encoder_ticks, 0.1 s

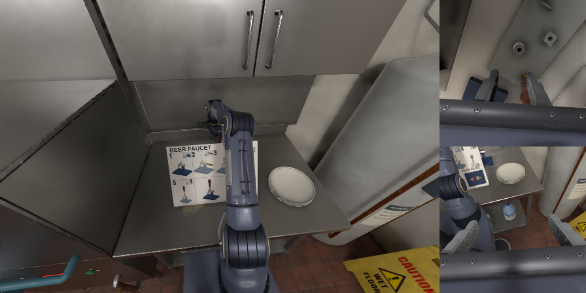R joints -2 -22 -8 106 33 88 95, 279 -170 425, 17 81 -56, 98 -20 0, 110. L joints 85 34 -19 52 11 76 -77, 15 771 136, -4 -1 -100, -37 93 1, 44. Torso joints 576. Base. Head 84 42. Camera -22 85 707, 8 74 -67, 99 -10 0
2021,1798,1955,3252,2421,3055,3134,110,3012,2432,1833,2642,2176,2908,1169,44,576,0,0,2048,3004,2525

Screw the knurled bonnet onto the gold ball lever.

2021,1798,1955,3253,2420,3054,3134,110,3055,2473,1843,2654,2216,2858,1169,44,576,0,0,2048,3004,2525
